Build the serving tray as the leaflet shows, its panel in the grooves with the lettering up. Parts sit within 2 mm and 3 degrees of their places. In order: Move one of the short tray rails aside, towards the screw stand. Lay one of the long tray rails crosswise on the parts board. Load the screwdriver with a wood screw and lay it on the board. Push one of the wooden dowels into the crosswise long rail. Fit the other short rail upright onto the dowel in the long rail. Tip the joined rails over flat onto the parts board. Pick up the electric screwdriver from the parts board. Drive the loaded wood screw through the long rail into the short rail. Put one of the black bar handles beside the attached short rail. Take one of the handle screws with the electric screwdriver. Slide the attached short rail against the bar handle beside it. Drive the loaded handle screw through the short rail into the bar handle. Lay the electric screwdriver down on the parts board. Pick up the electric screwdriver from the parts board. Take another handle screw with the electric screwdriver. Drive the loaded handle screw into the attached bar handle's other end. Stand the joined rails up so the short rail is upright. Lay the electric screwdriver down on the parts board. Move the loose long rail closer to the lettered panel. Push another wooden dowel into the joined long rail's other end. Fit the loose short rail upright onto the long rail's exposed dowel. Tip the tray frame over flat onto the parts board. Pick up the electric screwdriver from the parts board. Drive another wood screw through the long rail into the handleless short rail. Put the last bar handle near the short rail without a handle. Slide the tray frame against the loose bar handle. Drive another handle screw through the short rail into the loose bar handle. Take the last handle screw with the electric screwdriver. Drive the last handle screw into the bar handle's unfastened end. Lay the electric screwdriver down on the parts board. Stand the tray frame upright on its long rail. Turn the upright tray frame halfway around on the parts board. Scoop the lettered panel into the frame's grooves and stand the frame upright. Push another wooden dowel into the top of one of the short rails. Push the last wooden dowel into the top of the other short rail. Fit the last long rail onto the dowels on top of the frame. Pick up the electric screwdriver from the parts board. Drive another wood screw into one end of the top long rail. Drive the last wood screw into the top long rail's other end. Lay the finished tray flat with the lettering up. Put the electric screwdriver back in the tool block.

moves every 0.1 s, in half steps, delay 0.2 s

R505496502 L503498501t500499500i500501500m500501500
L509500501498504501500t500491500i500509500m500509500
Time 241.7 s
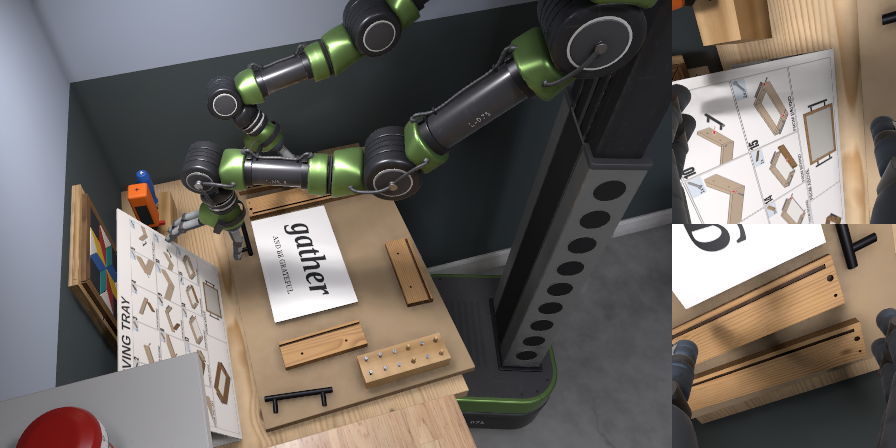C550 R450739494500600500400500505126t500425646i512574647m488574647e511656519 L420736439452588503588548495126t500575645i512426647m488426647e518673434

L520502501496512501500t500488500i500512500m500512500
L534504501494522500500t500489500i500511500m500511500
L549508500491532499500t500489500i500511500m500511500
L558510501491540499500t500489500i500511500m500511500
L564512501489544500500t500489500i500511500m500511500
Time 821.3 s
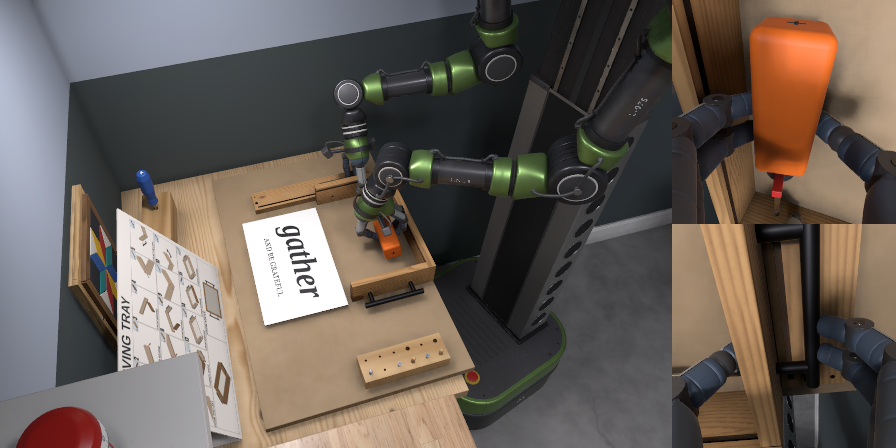C550 R502761508498600501472498596045t500469644i512531646m488531646e582685532 L519758464527595515407530479035t500528645i512475645m488475645e603686441

hold
L498496511
hold
hold
L499498509
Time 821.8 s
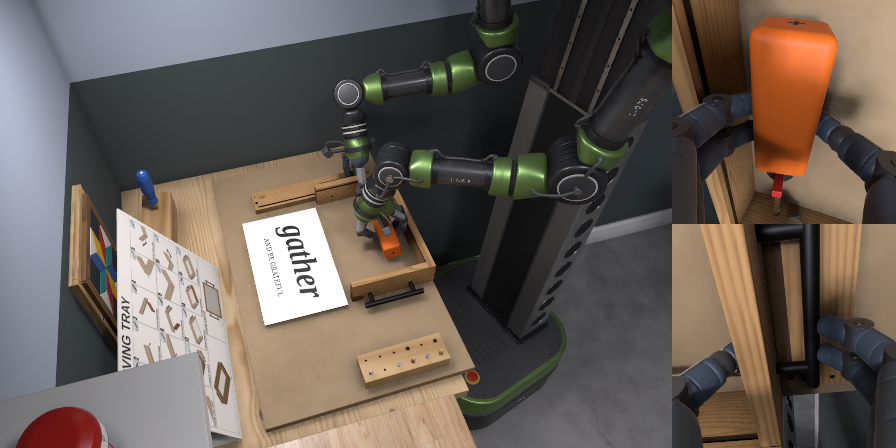C550 R502761508498600501472498596045t500470644i512531646m488531646e581685532 L519758464527595515407530479035t500528645i512475645m488475645e603686441

Ri500475493
L497498510
hold
hold
hold
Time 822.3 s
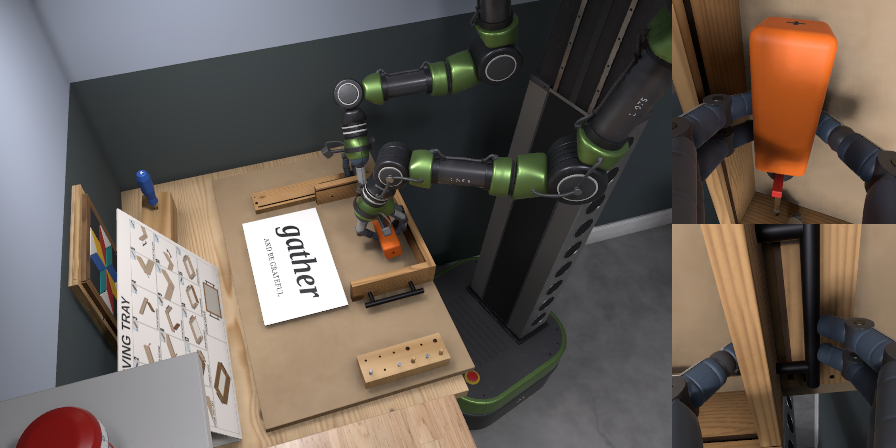C550 R502761508498600501472498596045t500470644i512531646m488531646e581685532 L519758464527595515407530479036t500528645i512475645m488475645e603686441

hold
hold
hold
hold
Rt500527491
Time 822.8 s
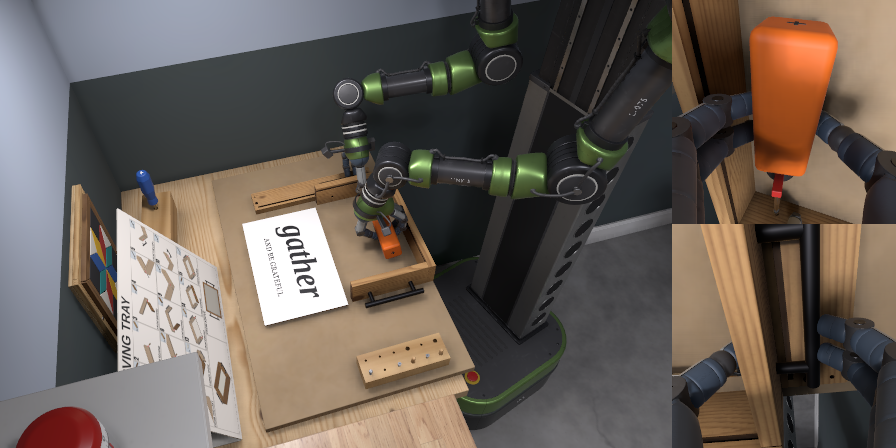C550 R502761508498600501472498596045t500470644i512531646m488531646e581685532 L518758464527595515407530479036t500528645i512475645m488475645e602686441

L500496511
hold
L499498509
L499498509
hold
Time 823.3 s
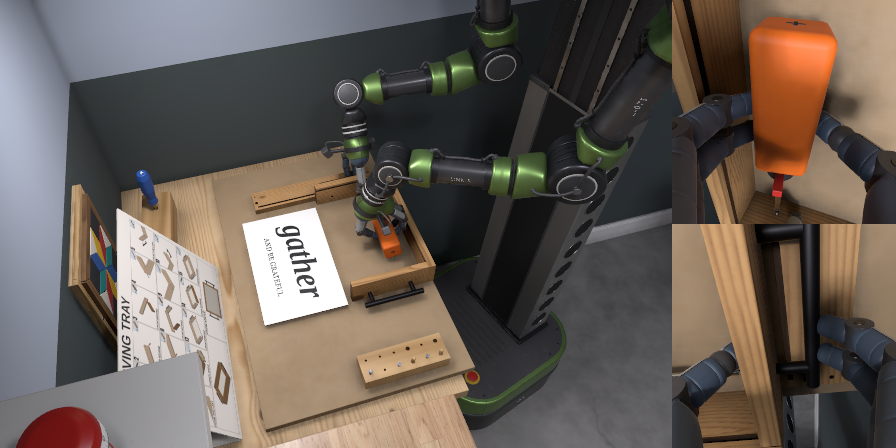C550 R502761508498600501472498596045t500470644i512531646m488531646e581685532 L519758464527595515407530479036t500528645i512475645m488475645e603686441

hold
hold
L498498511
hold
L499496509
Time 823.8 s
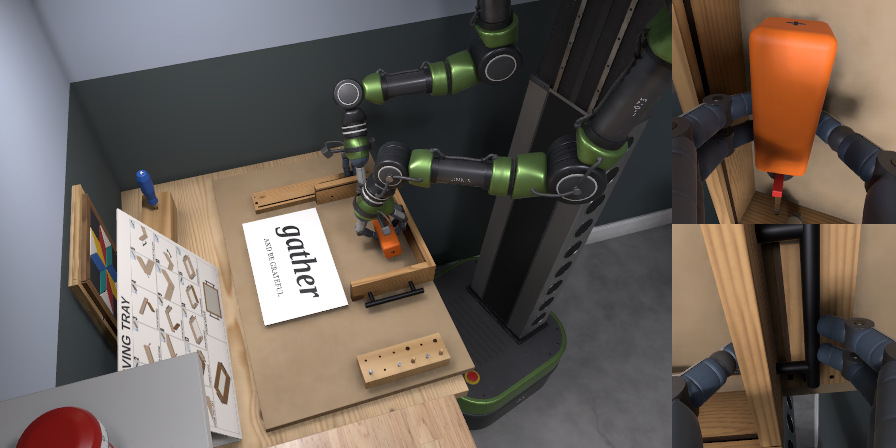C550 R502761508498600501472498596045t500470644i512531646m488531646e581685532 L518758464527595515407530479036t500528645i512475645m488475645e602686441

L499496509
hold
L498498511
hold
hold
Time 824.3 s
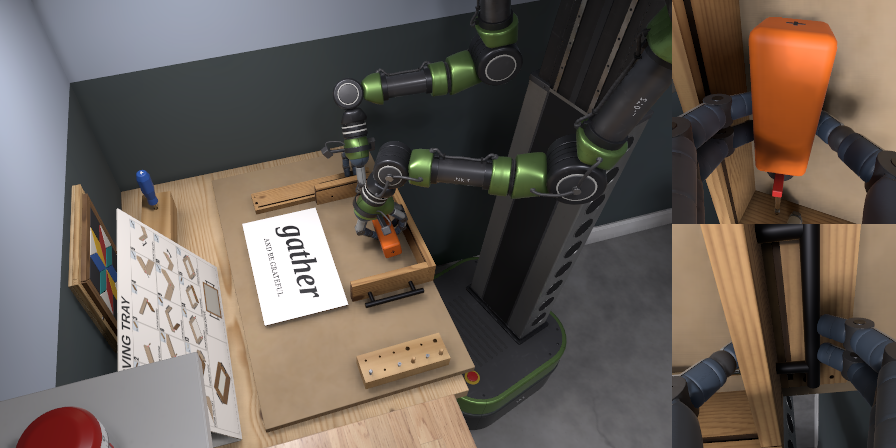C550 R502761508498600501472498596045t500470644i512531646m488531646e581685532 L518758465527595515407530479036t500528645i512475645m488475645e602686441

hold
hold
L500498506
L501498502
L502498499
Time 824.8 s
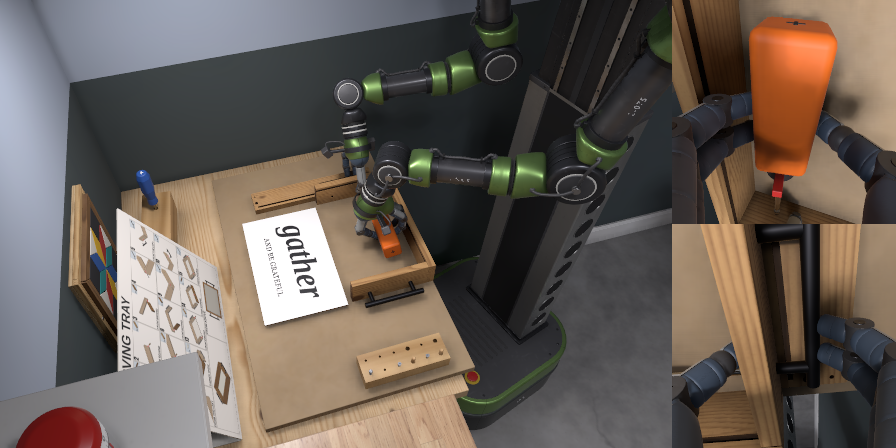C550 R502761508498600501472498596045t500470644i512531646m488531646e581685531 L518758465527595515407530479036t500528645i512475645m488475645e602686441

L504498499
hold
hold
hold
hold
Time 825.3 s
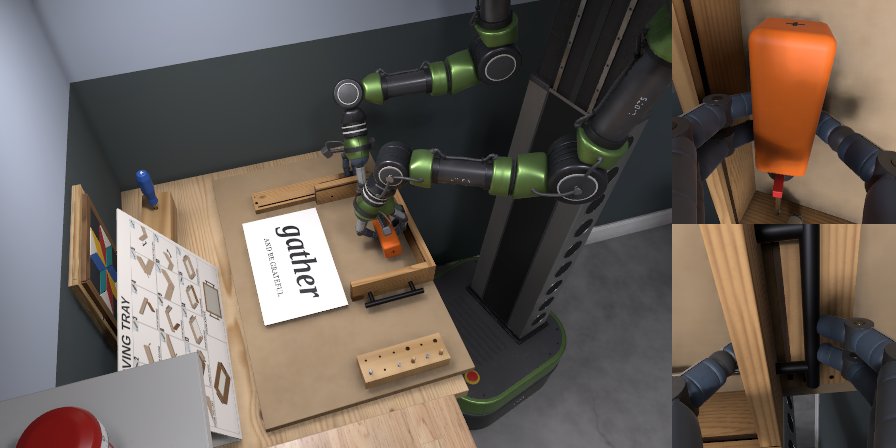C550 R502761508499600501472499596045t500469644i512531646m488531646e582685532 L519758465527595516407530479036t500528645i512475645m488476645e603686441

hold
hold
L504498499
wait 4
L501496502
L498498507
L498498511
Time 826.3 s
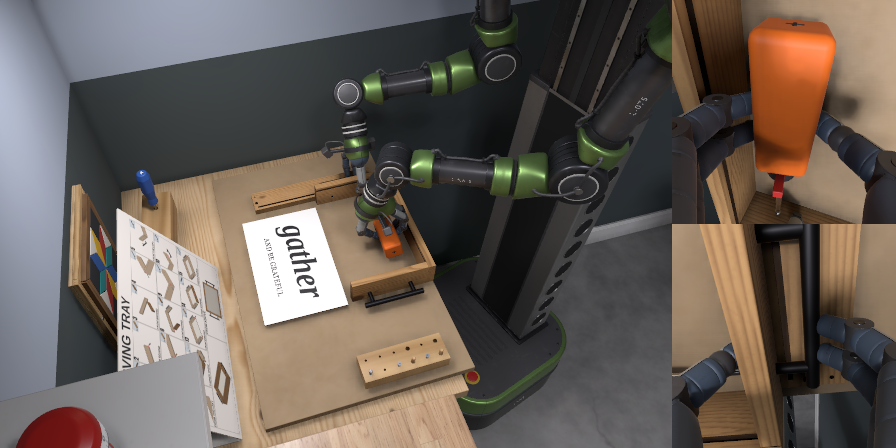C550 R502761508499600501472499596045t500469644i512531646m488531646e582685532 L519758464527595516407530479036t500528645i512475645m488476645e603686441

L498498513
L499498515
L498496513
L498496511
Rt500527492
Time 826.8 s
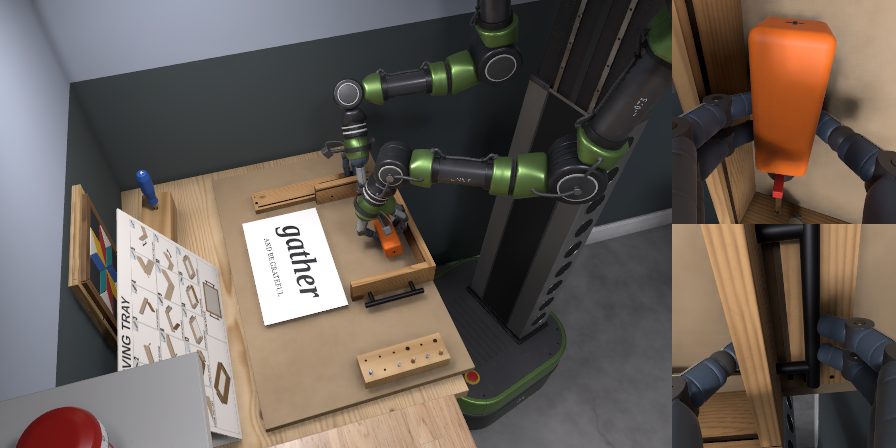C550 R502761508498600501472498596045t500470644i512531646m488532646e581685531 L519759465527595515407530478036t500528645i512475645m488476645e603686441

hold
hold
hold
hold
hold
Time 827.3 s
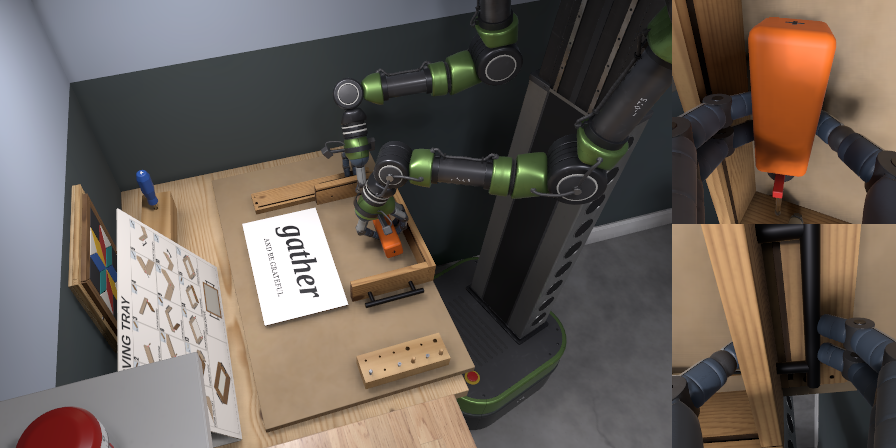C550 R502761508498600501472498596045t500470644i512531646m488532646e582685531 L519759465527595515407530478036t500528645i512475645m488476645e603686441

hold
hold
L498496511
hold
hold
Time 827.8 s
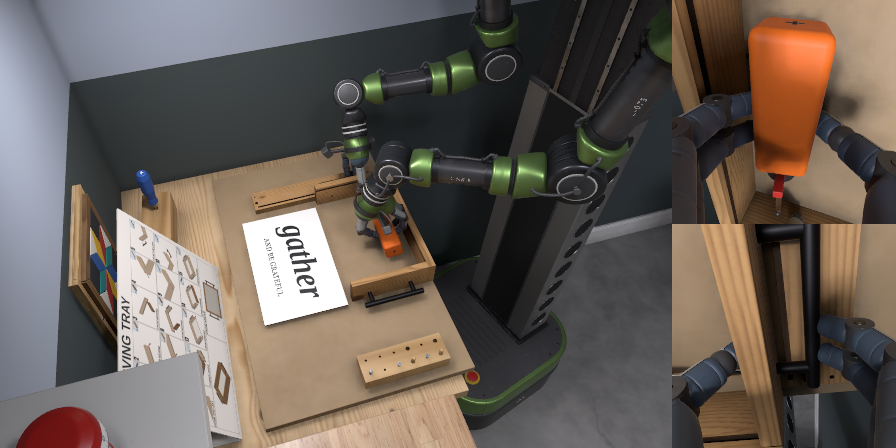C550 R502761508498600501472498596045t500470644i512531646m488532646e581685531 L519759465527595515407530478036t500528645i512475645m488476645e603686441

hold
hold
hold
L498498511
hold
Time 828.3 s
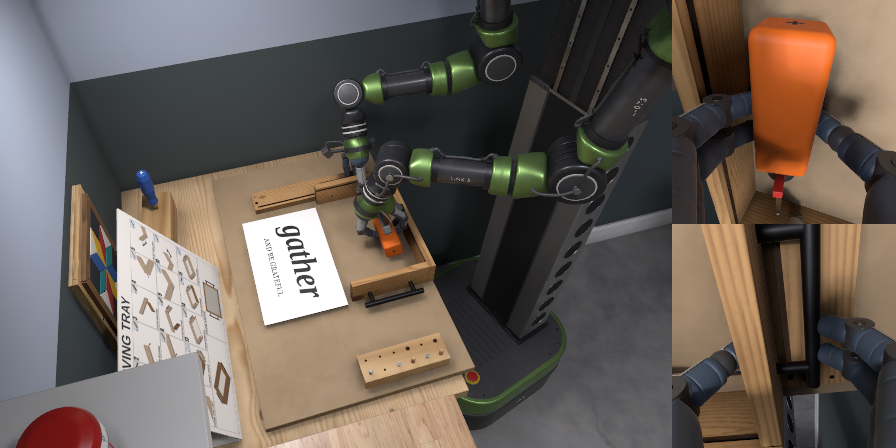C550 R502761508498600501472498596045t500470644i512531646m488532646e581685531 L519758465527595515407530478036t500528645i512475645m488476645e603686441

hold
hold
hold
hold
hold
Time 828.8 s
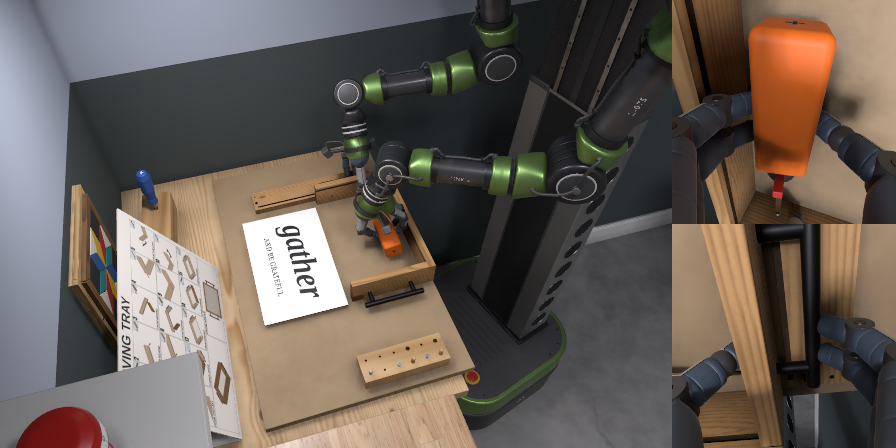C550 R502761508498600501472498596045t500470644i512531646m488532646e581685531 L519759465527595515407530478036t500528645i512475645m488476645e603686441

hold
L498496511
hold
hold
hold
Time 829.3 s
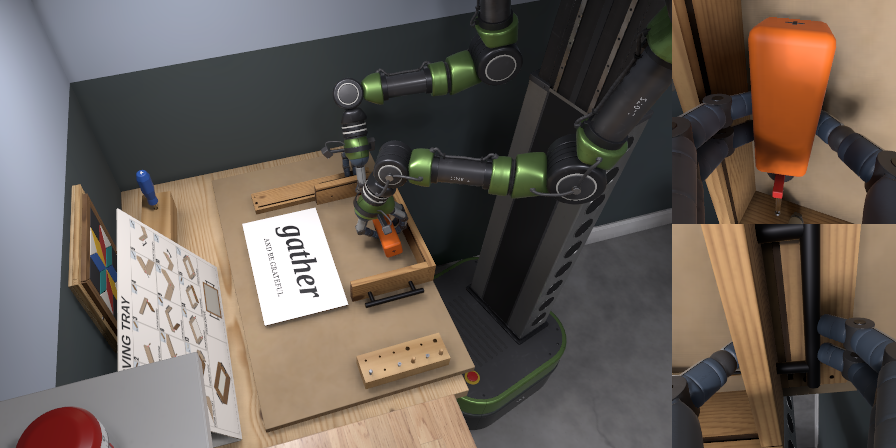C550 R502761508498600501473498596045t500470644i512531646m488532646e581685531 L519759465527595515407530478036t500528645i512475645m488476645e602686441

hold
hold
hold
hold
L498496511
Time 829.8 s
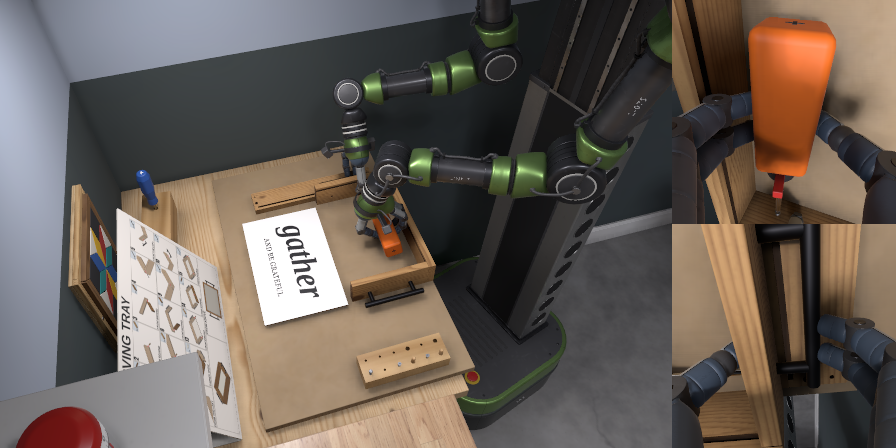C550 R502761508498600501473498596045t500470645i512531646m488532646e581685531 L519759466527595515407530478036t500528645i512475645m488476645e602686441

Lm500529488
hold
hold
hold
hold
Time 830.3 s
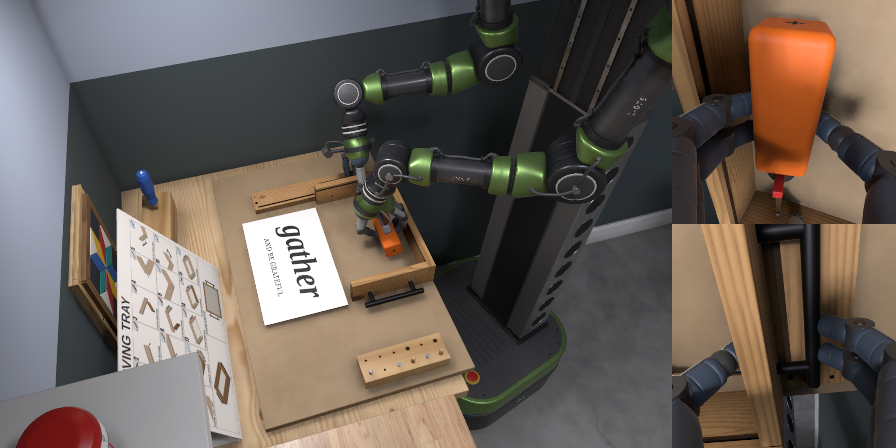C550 R502761508498600501473498596045t500470644i512531646m488532646e581685531 L519759466527595515407530478036t500528645i512475645m488475645e602686441

hold
hold
hold
L498498511
hold
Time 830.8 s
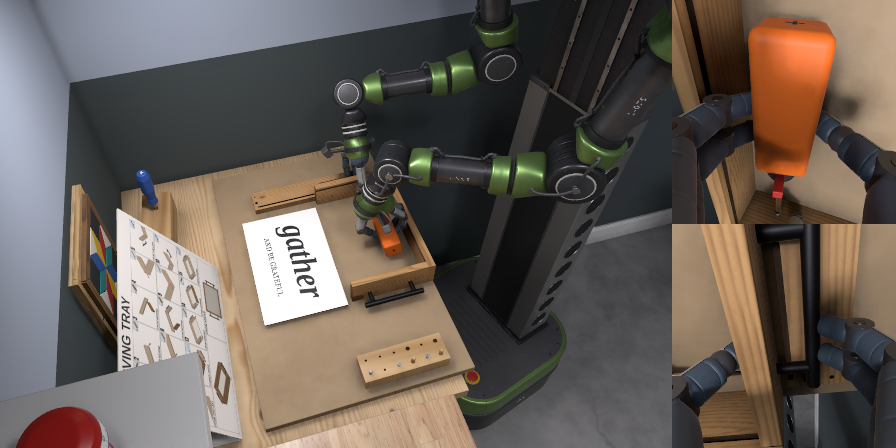C550 R502761508498600501473498596045t500470645i512531646m488532646e581685531 L519759466527595515407530478036t500528645i512475645m488475645e602686441

hold
Rm500473492
hold
hold
hold
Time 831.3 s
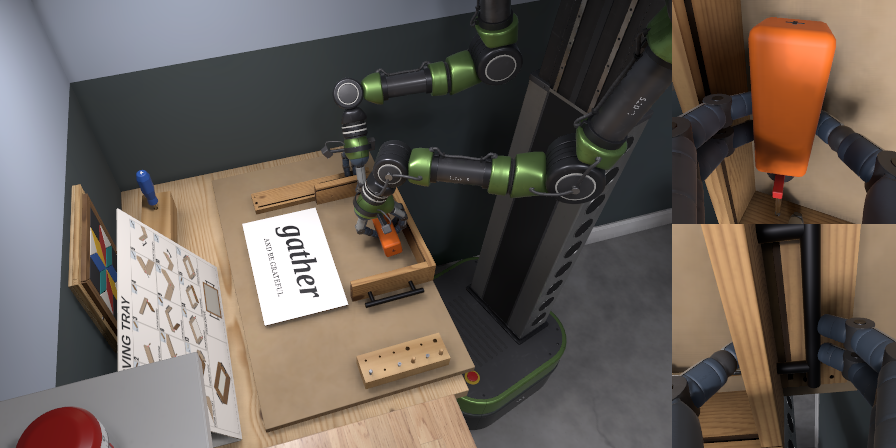C550 R502761508498600501473499596044t500470644i512532646m488532646e581685531 L519759466527595515407530478036t500528645i512475645m488475645e602686441

hold
hold
hold
hold
L498496511
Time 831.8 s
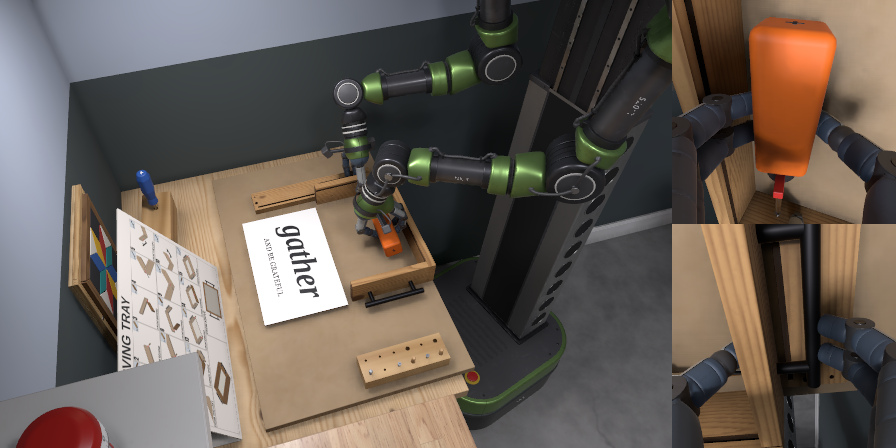C550 R502761508499600501473499596044t500470644i512532646m488532646e581685531 L519759466528595515407531478035t500528645i512475645m488476645e602686441

hold
Rt500526492
hold
L498496513
hold
L498496511
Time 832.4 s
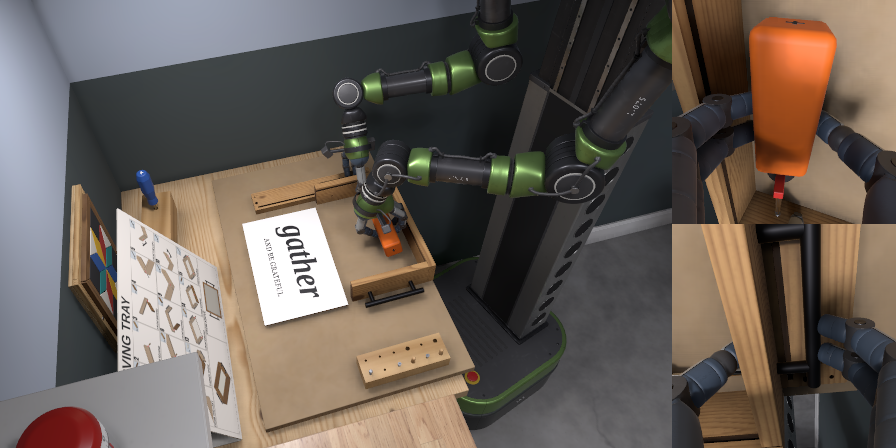C550 R502761508498600501473499596044t500470644i512532646m488532646e581685531 L519759466528595515407531478035t500528645i512475645m488476645e602686441

hold
hold
L498496511
hold
hold
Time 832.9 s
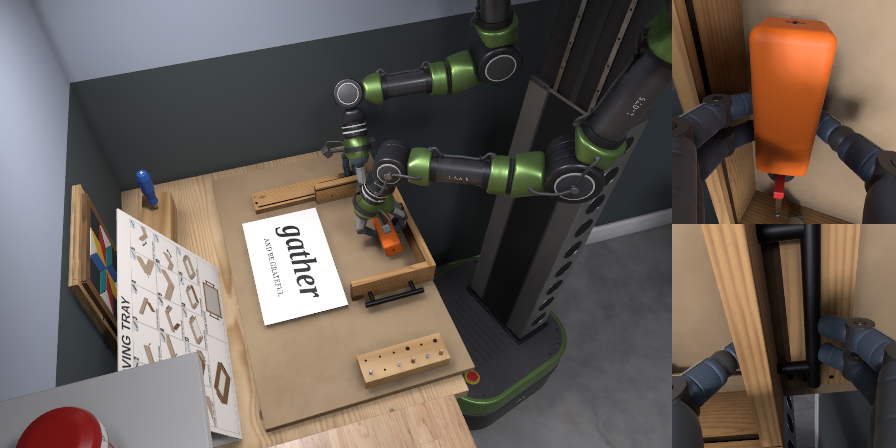C550 R502761508498600501473499596044t500470644i512532646m488532646e581685531 L519759466528595515407531478035t500528645i512475645m488476645e602686441

L500496500
L504494486
L508490469
L512484455
L512470451
L511454454
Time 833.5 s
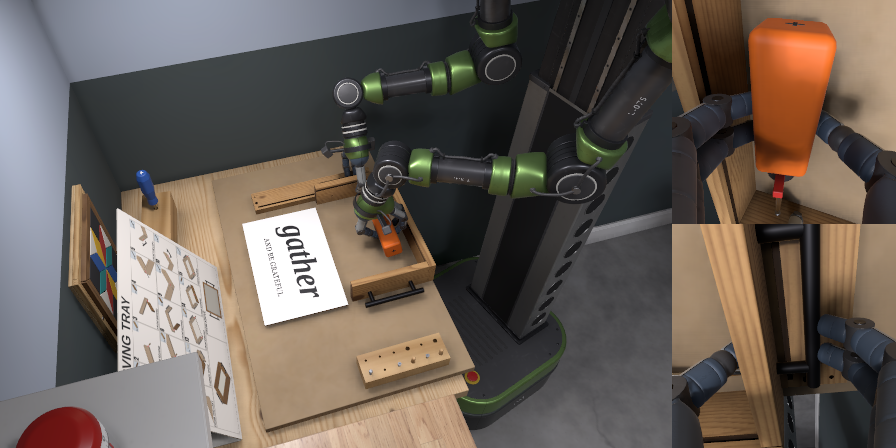C550 R502761508499600501472499596045t500470645i512531646m488532646e582685532 L519758464527595516407530479035t500528645i512475645m488475645e604686440

L508436469
L505422483
L502426495
L501440497
L502462499
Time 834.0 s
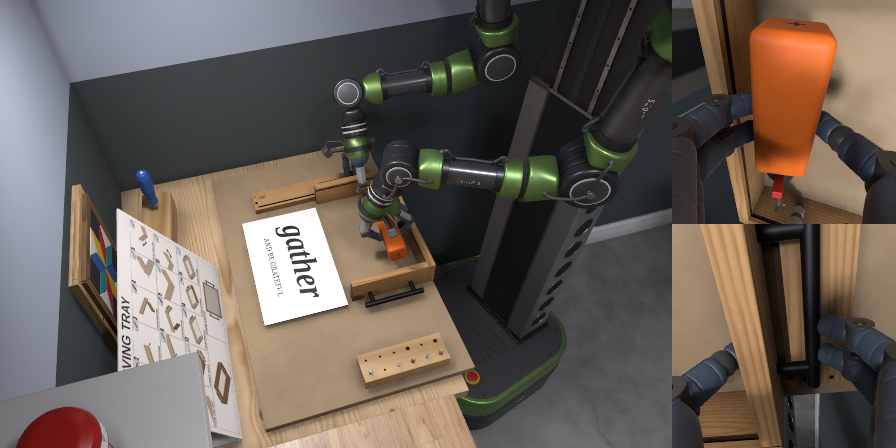C550 R502761508499600501472499596045t500470645i512532646m488532646e581685531 L521745457527595516407530479035t500528645i512475645m488475645e608687439

hold
hold
hold
hold
hold
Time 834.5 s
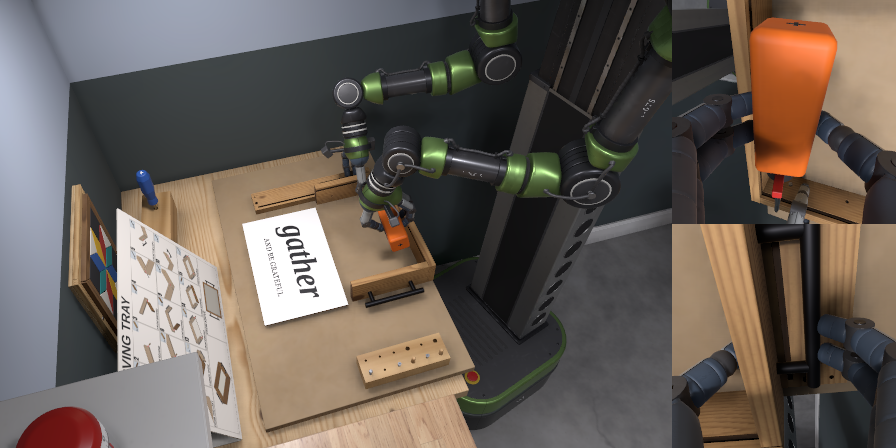C550 R502761508499600501472499596045t500470645i512532646m488532646e581685531 L521741456527595516407530479035t500528645i512475645m488475645e608687439

hold
hold
hold
hold
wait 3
L500492487506496498500
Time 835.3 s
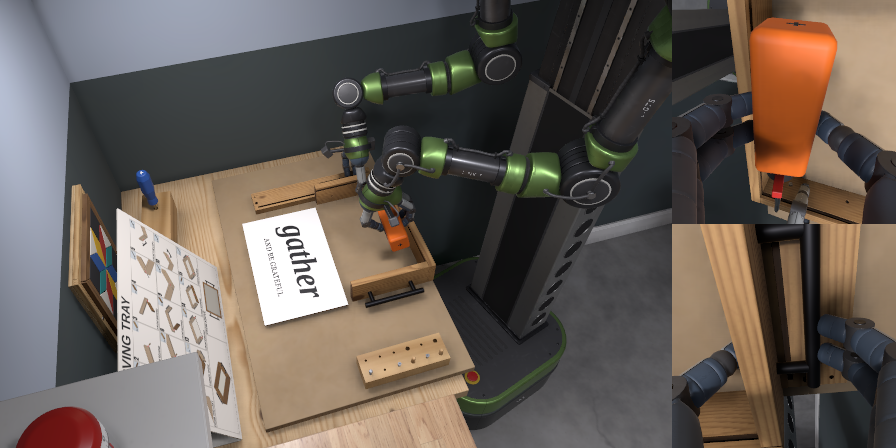C550 R502761508499600501472499596045t500470645i512532646m488532646e581685531 L521741456527595516407530479035t500528645i512475645m488475645e607687439

L497486473513490493500
L495478455522484490500
L492474443529480485500
L492472435533476484500
L490470431534476483500
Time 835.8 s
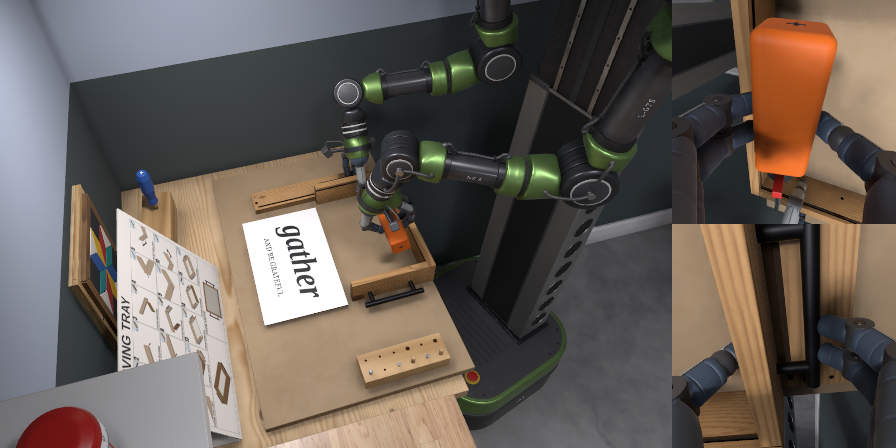C550 R502761508498600501472499596045t500470645i512532646m488532646e581685531 L521739452529592524409535476035t500528645i512475645m488475645e606686437

L492470431536474481500
L492470431536474481500
L493470432536474481500
L494470434536474483500
L494472436536474483500
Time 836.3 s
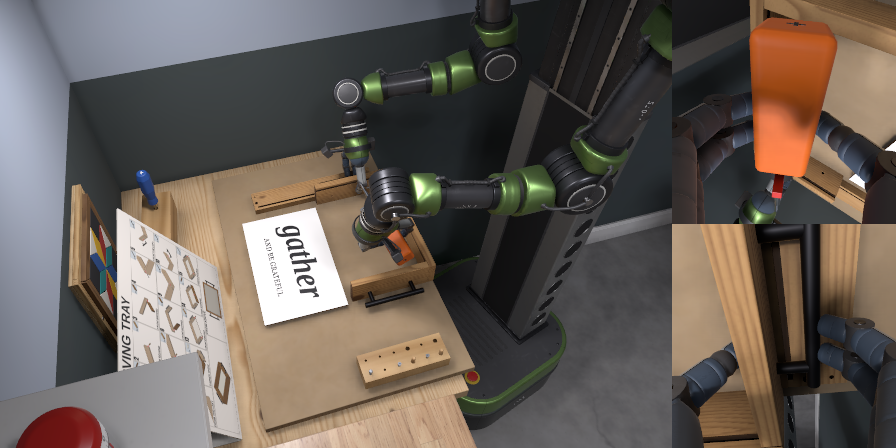C550 R502761508499600501472499596045t500470645i512532646m488532646e581685531 L519733439533579552420553472035t500528645i512475645m488475645e598685432

L495472438536474481500
L494472441534474482500
L494472443534474482500
L496474446536474481500
L497476450536474481500
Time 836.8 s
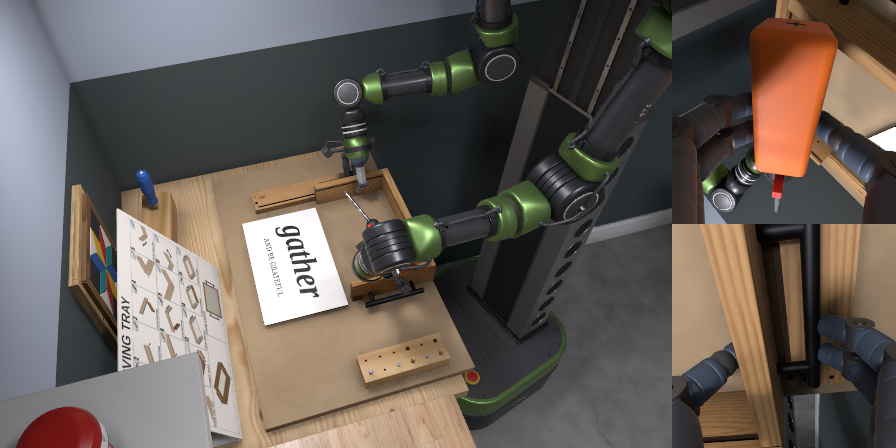C550 R502761508499600501472499596045t500470645i512532646m488532646e582685531 L517727427530558576433569474035t500528645i512475645m488476645e591682423

L498476454536474481500
L497476456536474483500
L498476458536474483500
L497480461536474481500
L498480465536474481500
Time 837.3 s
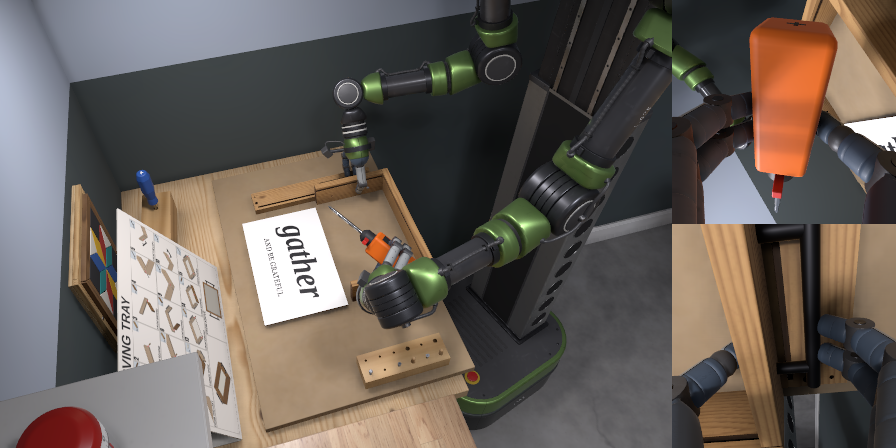C550 R502761508499600501472499596045t500470645i512532646m488532646e582685531 L516722417520532593447583482035t500528645i512475645m488476645e586678414

L497482469536474481500
L498482471534474482500
L499484473534474482500
L499482475536474481500
L501484478536474481500
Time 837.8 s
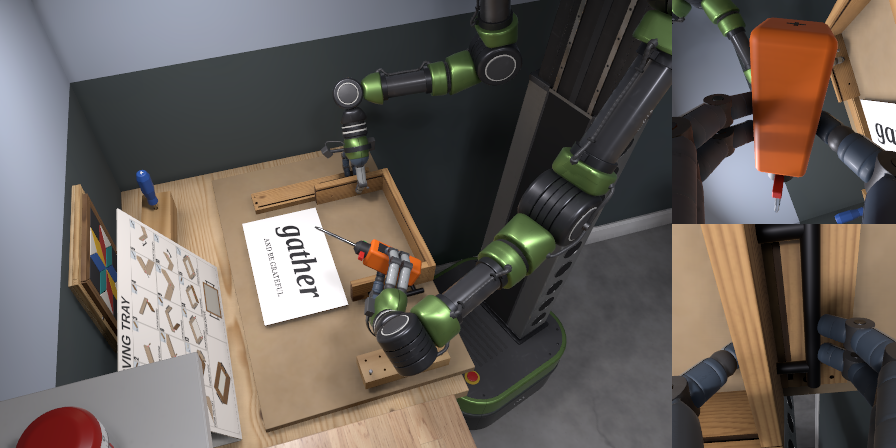C550 R502761508499600501472499596045t500470645i512532646m488532646e582685531 L515717410503503600463593498035t500528645i512475645m488476645e584676407

L500486481536474481500
L500486483536472481500
L500488487536472481500
L502488489536472481500
Ri500474492 L501488491536474481500
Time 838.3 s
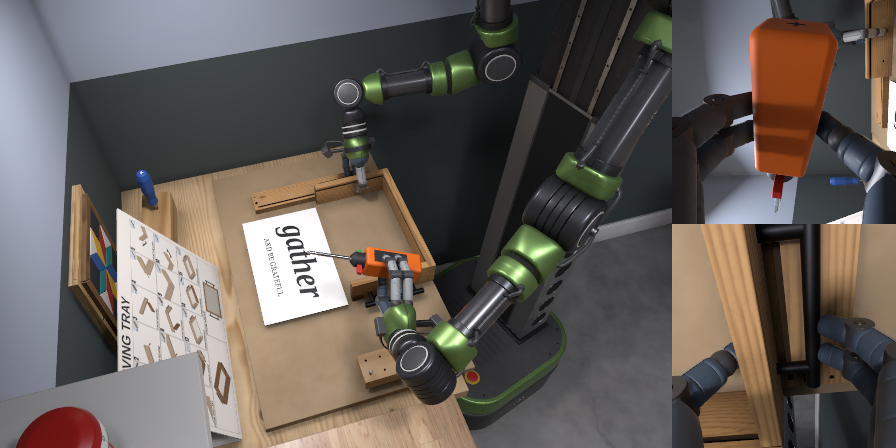C550 R502761508499600501472499596045t500470645i512532646m488532646e582685531 L514714406484481597473595514035t500528645i512475645m488476645e586675404

L501488491536474481500
L501490491536474481500
L502492493534474482500
L502494495523482487500
L501496497513490493500
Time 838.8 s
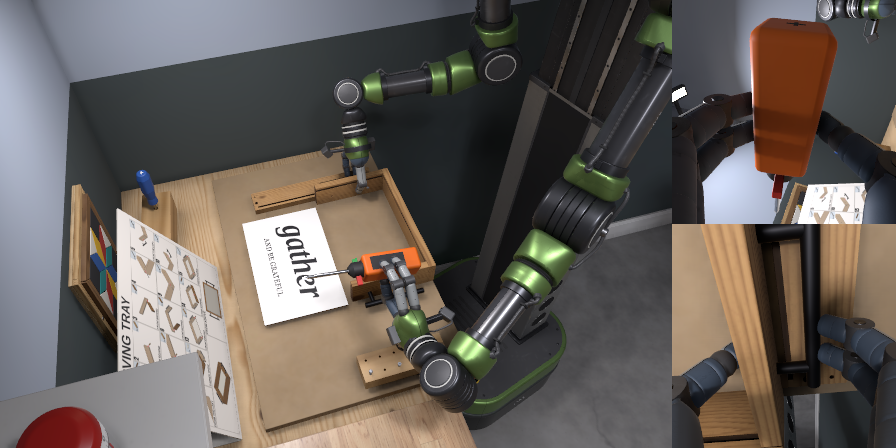C550 R502761508499600501473499596045t500470645i512532646m488532646e582685531 L514711403461460583483592536035t500528645i512475645m488476645e591678406

hold
hold
hold
hold
hold
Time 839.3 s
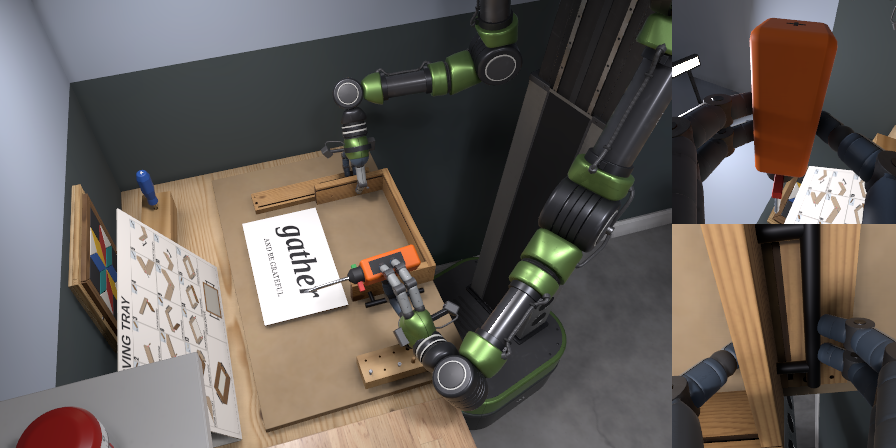C550 R502761508499600501473499596045t500470645i512532646m488532646e581685531 L514711402456457579484590540035t500528645i512475645m488476645e593679408

L499496504
hold
hold
hold
hold
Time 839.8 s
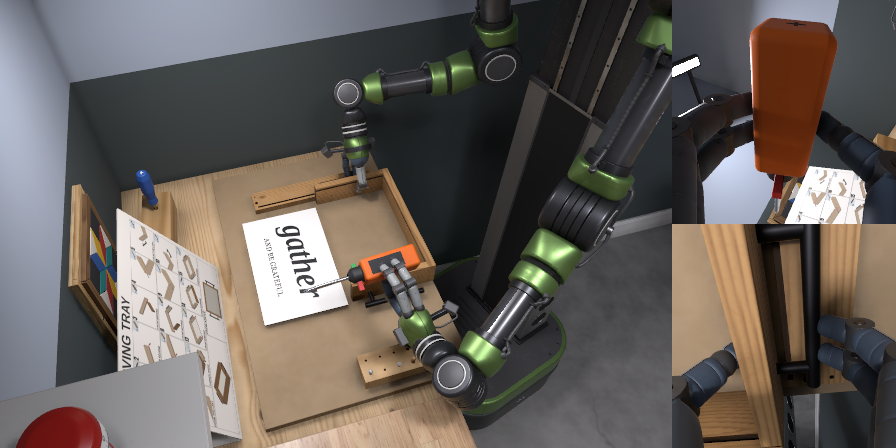C550 R502761508499600501473499596045t500470645i512531646m488532646e582685531 L514711403456457579484590540035t500528645i512475645m488476645e593679408

L500496500511492494500
L501494497523482487500
L501494497532476482500
L503492497536474481500
L502492495536472481500
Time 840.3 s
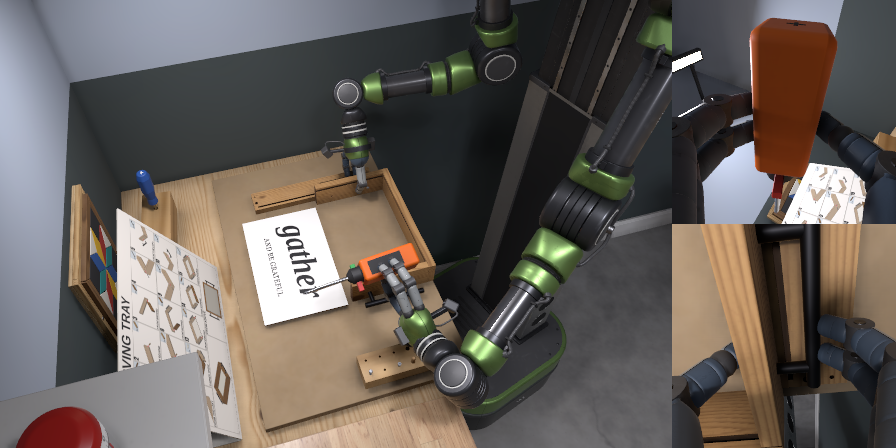C550 R502761508499600501473499596045t500470645i512532646m488532646e582685531 L513710402448452571485587547035t500528645i512475645m488476645e596681411

L500494494536472481500
L500496494536472481500
L500496494536472481500
L502496493536472481500
L500494494534472482500
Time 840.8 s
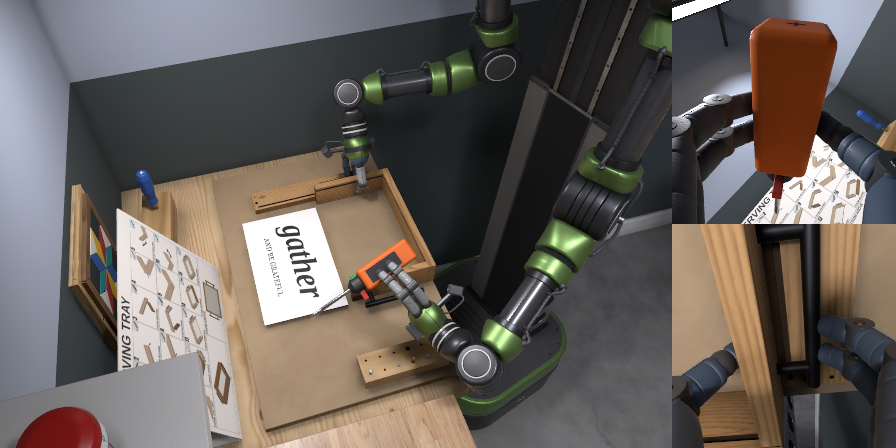C550 R502761508499600501473499596045t500470645i512532646m488532646e581685531 L513709401431446548486576564035t500528645i512475645m488476645e605685420

L499494492534472482500
L499496490534472483500
L500496487536472483500
L499498485536472483500
L499496485536472481500
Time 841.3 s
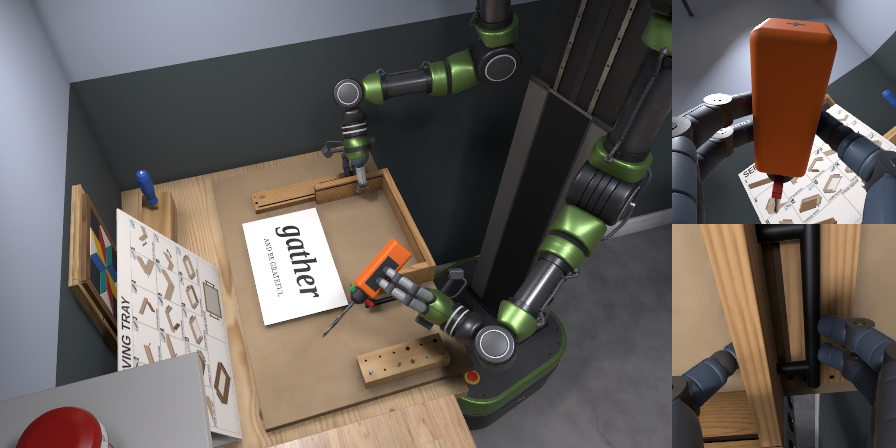C550 R502761508499600501472499596044t500470645i512531646m488532646e581685531 L512709398417448520481561577035t500528645i512475645m488476645e614687431

L497498486534472482500
L497498484534472482500
L496498482534472483500
L496498478536472483500
L496498476536472483500
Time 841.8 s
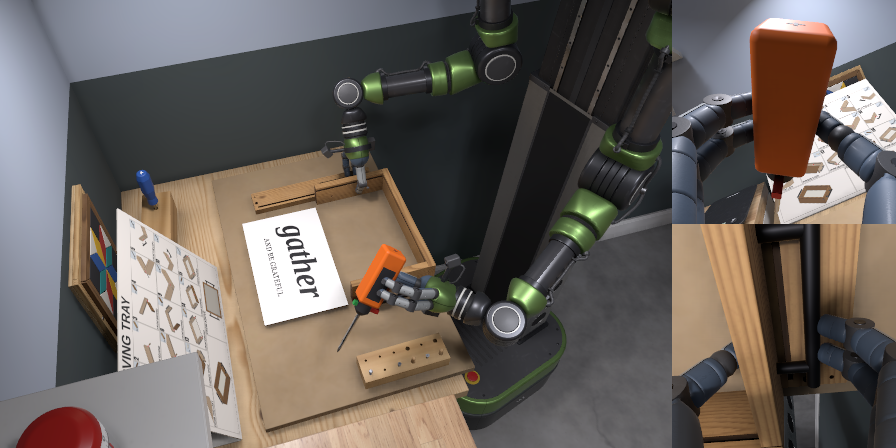C550 R502761508498600501472499596044t500470645i512531646m488532646e581685531 L511709393409460488470541586035t500528645i512475645m488475645e623687440

L495498474536472483500
L495496474534472482500
L495496474534472482500
L494498472534472483500
L494498470534472483500
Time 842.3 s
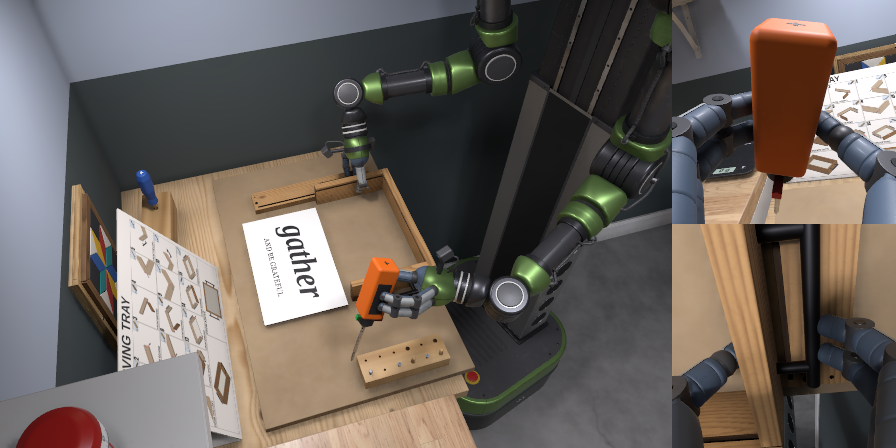C550 R502761508498600501473499596044t500470645i512531646m488532646e581685531 L510709388410476464458525587035t500528645i512475645m488475645e630687445

L493498469534472483500
L495496468534472483500
L493498469534472483500
L494502470533474484500
L495510474528478488500
